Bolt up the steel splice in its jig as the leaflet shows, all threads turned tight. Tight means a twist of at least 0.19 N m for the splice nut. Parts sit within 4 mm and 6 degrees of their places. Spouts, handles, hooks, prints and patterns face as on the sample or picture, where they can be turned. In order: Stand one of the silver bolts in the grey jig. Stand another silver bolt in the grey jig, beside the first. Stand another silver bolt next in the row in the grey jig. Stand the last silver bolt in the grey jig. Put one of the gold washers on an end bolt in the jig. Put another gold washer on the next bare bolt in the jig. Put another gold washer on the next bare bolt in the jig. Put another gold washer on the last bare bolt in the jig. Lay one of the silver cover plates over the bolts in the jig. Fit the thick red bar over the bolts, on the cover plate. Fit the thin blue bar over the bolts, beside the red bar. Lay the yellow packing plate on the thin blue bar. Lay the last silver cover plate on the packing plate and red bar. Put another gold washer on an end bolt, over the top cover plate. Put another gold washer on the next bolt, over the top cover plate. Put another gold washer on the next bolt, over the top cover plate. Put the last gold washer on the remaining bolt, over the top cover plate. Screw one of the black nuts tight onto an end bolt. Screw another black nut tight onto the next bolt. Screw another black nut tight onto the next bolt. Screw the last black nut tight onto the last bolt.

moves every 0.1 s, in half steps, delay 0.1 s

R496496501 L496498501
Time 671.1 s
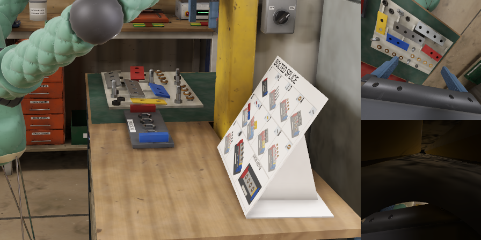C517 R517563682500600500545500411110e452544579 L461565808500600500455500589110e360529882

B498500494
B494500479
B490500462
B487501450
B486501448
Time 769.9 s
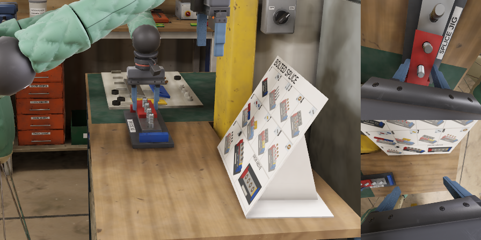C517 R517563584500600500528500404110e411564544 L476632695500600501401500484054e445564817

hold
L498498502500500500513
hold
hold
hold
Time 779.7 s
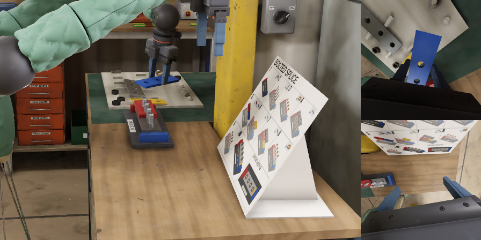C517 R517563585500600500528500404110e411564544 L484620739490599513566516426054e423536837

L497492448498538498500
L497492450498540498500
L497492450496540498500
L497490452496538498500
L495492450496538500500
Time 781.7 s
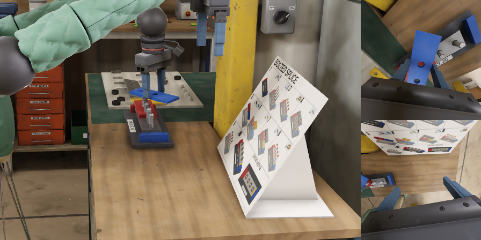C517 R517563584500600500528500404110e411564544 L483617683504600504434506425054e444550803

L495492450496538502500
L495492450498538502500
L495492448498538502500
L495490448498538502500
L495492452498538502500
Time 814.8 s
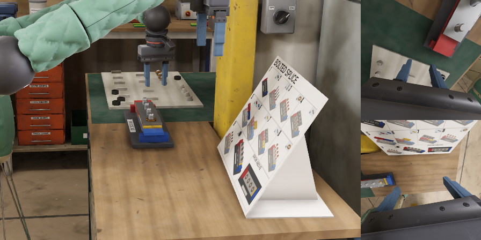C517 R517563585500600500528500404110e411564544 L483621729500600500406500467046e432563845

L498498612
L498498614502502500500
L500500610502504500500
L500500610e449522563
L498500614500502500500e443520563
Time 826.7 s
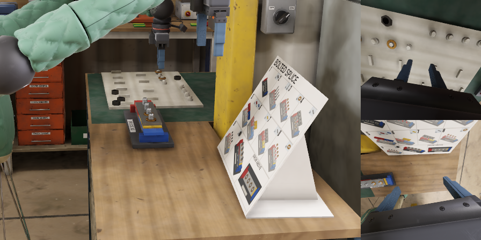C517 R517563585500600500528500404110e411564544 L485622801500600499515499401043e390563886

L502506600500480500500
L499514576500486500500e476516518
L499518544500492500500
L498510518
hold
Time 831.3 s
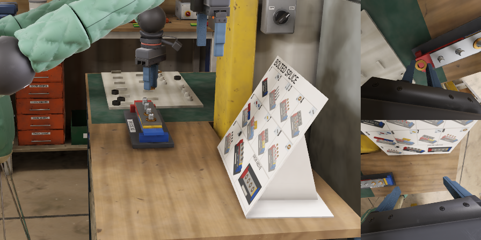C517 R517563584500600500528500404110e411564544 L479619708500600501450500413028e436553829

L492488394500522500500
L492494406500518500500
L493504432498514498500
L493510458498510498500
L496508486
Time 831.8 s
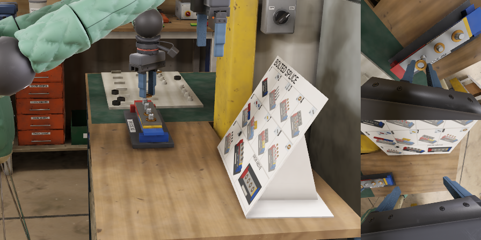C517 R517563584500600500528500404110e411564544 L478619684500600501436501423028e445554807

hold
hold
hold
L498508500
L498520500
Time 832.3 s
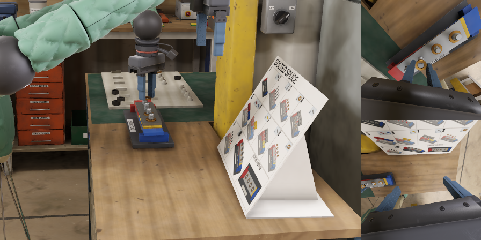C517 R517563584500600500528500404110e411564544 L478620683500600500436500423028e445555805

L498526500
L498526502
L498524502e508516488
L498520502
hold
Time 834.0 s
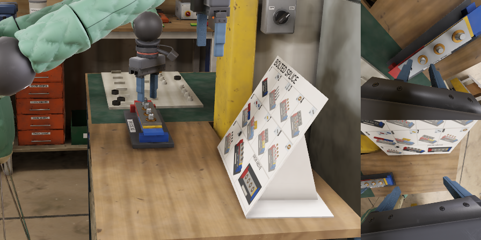C517 R517563584500600500528500404110e411564544 L478620686500600500436501423043e444554808

L500492612
L500502614e471512587
L500502610
L500500610
L500502612
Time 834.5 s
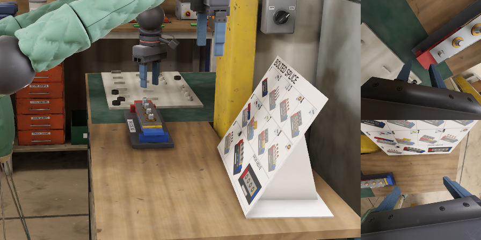C517 R517563585500600500528500404110e411564544 L478618714500600500436500424043e435555833

L500502616
L500502616
L500502614e453520575
L500502614e449518573
L500500610e449520569
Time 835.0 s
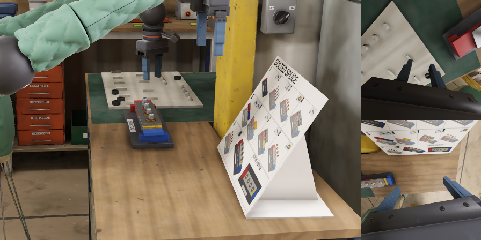C517 R517563585500600500528500404110e411564544 L479619744500600500436500423043e422560858

L500502614e447524567
L500502612e447526563
L500502614e447528559
L500500616e443524557
L500500614e445524551
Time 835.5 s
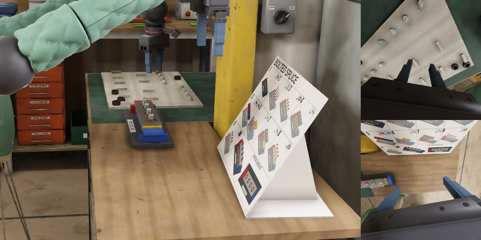C517 R517563585500600500528500404110e411564544 L480620774500600500436500424043e405565877

L500500614e447526547
L500502614e447528545
L500502610e449524539
L500504614e447522537
L500502614e451522533
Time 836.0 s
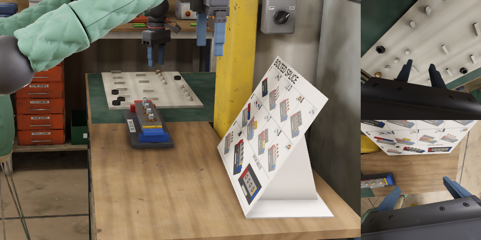C517 R517563585500600500528500404110e411564544 L480621804500600500436500424043e388571891

L500500614e453524531
L500502614e454522527
L500504612e458520523
L500504612e462520521
L500506606e470520517
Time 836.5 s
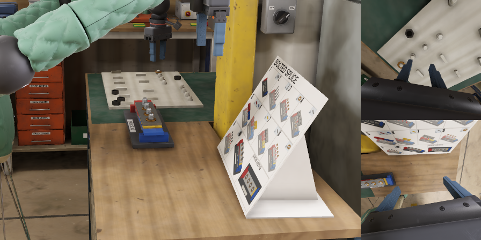C517 R517563585500600500528500404110e411564544 L481622833500600500436500424043e373577900

L499512576e482516510
L499518544
L498512520
hold
hold
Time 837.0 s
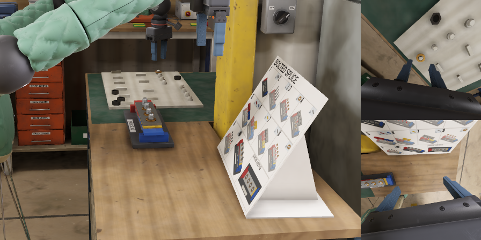C517 R517563584500600500528500404110e411564544 L481626851500600500436500423043e366580903

hold
hold
L498518500
L498536500
L498548502
L498548502
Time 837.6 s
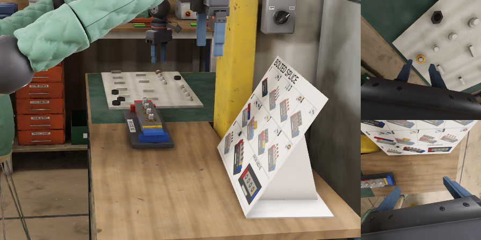C517 R517563585500600500528500404110e411564544 L481630850500600500436500423043e366582903

L498540502
L498522500
L498508500
hold
L496498502
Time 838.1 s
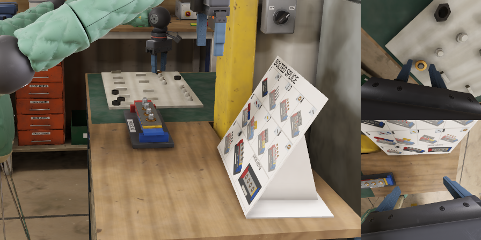C517 R517563585500600500528500404110e411564544 L481638850500600500436500423043e366585904

L496498502498500500460
L498498502498500500460
L498498502500500500460
L498498500500500500471
hold
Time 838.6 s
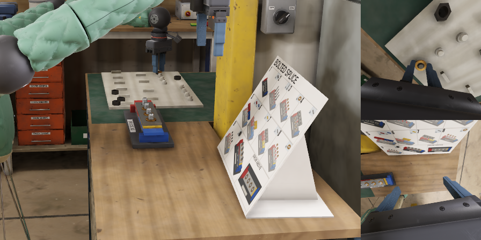C517 R517563585500600500528500404110e411564544 L481639851500600500436500423028e366586904

hold
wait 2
L498470498e512488494
L498446486e516474490
L495442452
L493460420
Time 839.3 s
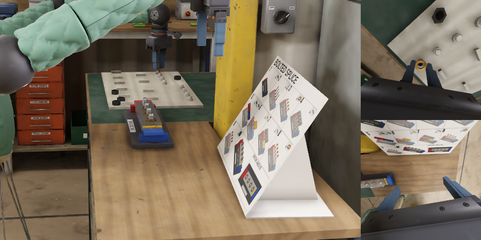C517 R517563585500600500528500404110e411564544 L481633849500600500436500423028e366583903

L494474398
L496486394500500500500e558480473
L494490392e561480469
L492488390e565482465
L492488392e565484463
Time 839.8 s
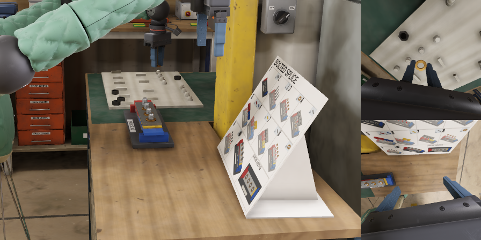C517 R517563584500600500528500404110e411564544 L480627824500600500436500423028e378577898

L494488390e567480459
L494488390e571482455
L494490392e571480451
L494490390498502500500
L494488392
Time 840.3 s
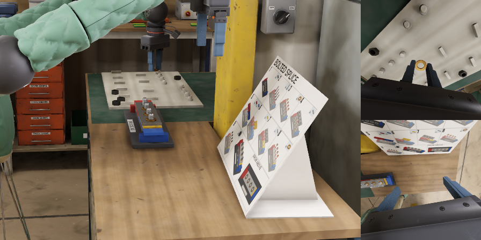C517 R517563584500600500528500404110e411564544 L479625794500600500436500424028e393571887

L492488390
L492488390e573480433
L494490392e571478429
L494488392
L494488392
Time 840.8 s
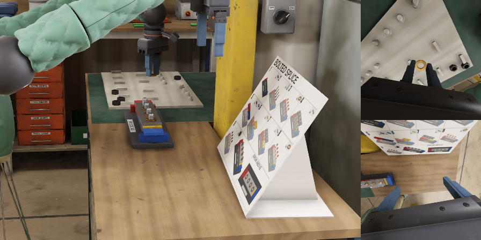C517 R517563584500600500528500404110e411564544 L478622765500600500435500424028e410565872

L494488390500502500500
L494488392e564482413
L492488392
L492488390
L494488392
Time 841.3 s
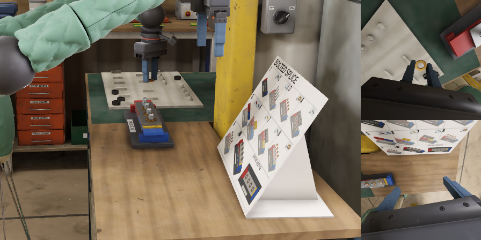C517 R517563584500600500528500404110e411564544 L477620736499600501434500425028e426559851

L494488392
L494488392e546488401
L492490394
L492492400
L495504428
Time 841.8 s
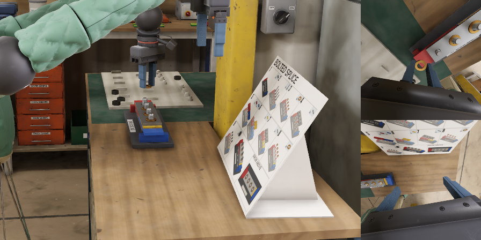C517 R517563584500600500528500404110e411564544 L476618707499600501434500425028e438555827

L495512458
L498510486
L498502498
hold
hold
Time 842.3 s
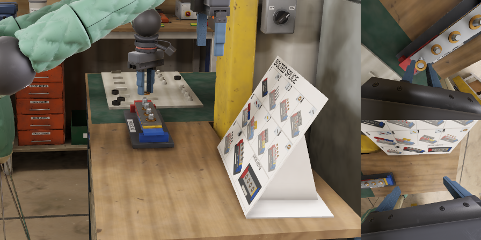C517 R517563585500600500528500404110e412564544 L476620696500600500434500424028e442555818

L496508500
L496520502
L498526502
L498526502500500498500
L498524502
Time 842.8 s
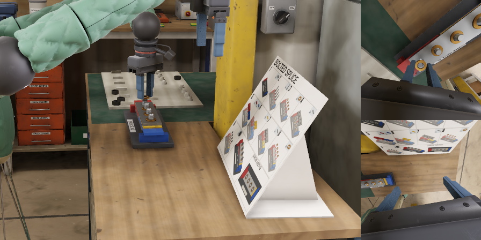C517 R517563584500600500528500404110e411564544 L476624696500600500434500425028e443557818

L498520502
hold
hold
L496498500
hold
L496498502500500500515
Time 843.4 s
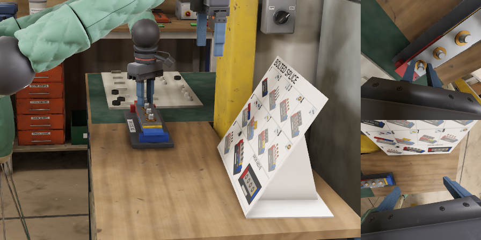C517 R517563584500600500528500404110e411564544 L476628696500600500434500425028e443559818

hold
hold
hold
L498492500
L498470502
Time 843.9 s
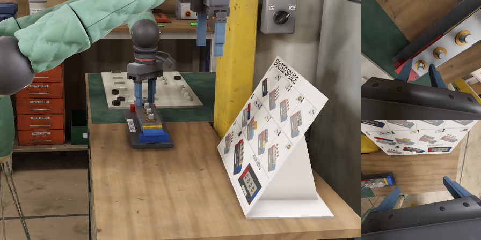C517 R517563584500600500528500404110e411564544 L476628696500600500434500425043e443559818

L498446506500500500497
L503438530500496500500
L509444560500490500500
L514468588500486500500e473492560
L516490602500482500500
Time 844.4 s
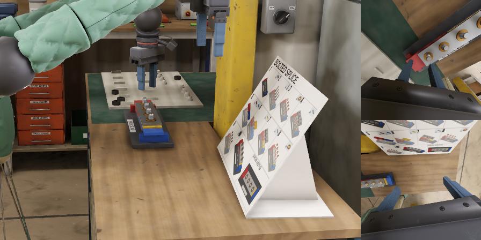C517 R517563584500600500528500404110e412564544 L477616704500600500438500422040e439555823

L518502608500480500500
L518506606500482500500
L518506608500482500500
L518504606500482500500
L518504608500482500500e461514567
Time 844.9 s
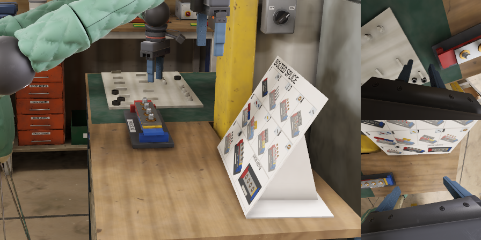C517 R517563584500600500528500404110e411564544 L482618732500600500452500412040e429556845

L518504610500482500500
L516504608502482500500
L518504606502482500500
L518504606500482500500
L518504608500480500500e461518549
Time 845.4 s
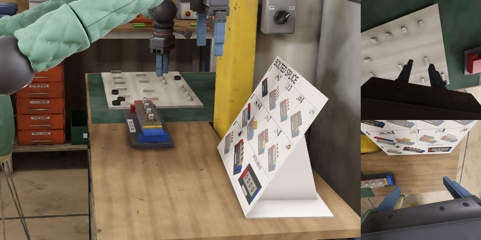C517 R517563585500600500528500404110e411564544 L488619760500600500467500406040e417560863

L518506608500480500500e461514545
L518504608500482498500
L518504608500482498500
L518504606502482500500
L518506608502482500500
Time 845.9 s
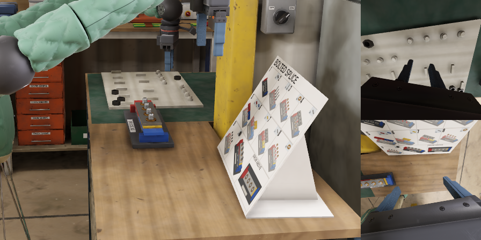C517 R517563585500600500528500404110e411564544 L493621789500600499484500401040e404564877

L518506606500482500500e470518529
L518504610500480500500e470516527
L518504608500482500500e474514522
L516506604500482500500
L516508600500482500500
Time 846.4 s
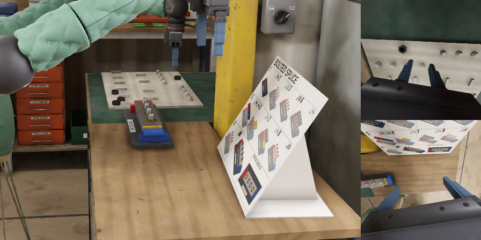C517 R517563585500600500528500404110e411564544 L498623817500600500501500400040e393568886

L511514570502488498500
L505518540502494498500
L500512514
hold
hold
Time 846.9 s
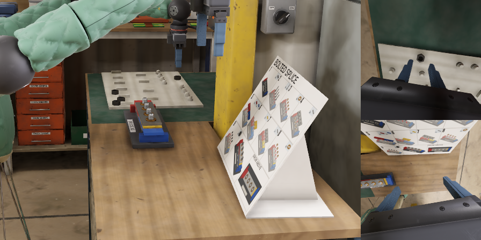C517 R517563584500600500528500404110e411564544 L501627830500600500509500400040e389572890

hold
L498516504500498500500
L498536504
L496550502500498500500
L496550502500498500500e516520496
L496538502e514516496
